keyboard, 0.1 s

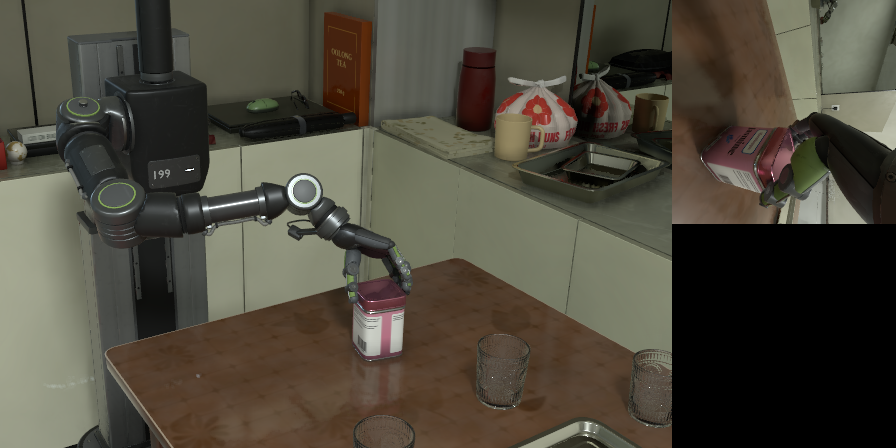R 89 650 1315, 22 80 -56, 94 -2 33, 78, tips 12 -1 113, 23 94 111, 6 92 114, -11 88 111, -28 86 96. Camera 760, 1 37 93, 100 -2 0

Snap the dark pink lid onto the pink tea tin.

> x14 thumb -1 1 0 middle 0 2 1
